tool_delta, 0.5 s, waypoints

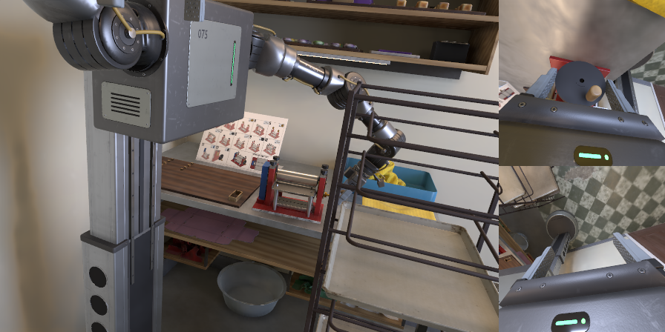R -87 -28 370, 0 100 0, -42 0 -91, 110. L 391 510 1267, -48 87 12, -25 0 -97, 89. Base. Camera 1423, 3 32 95, 99 -10 0

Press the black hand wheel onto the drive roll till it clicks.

R500500500 L490500505501500501490 B500500500
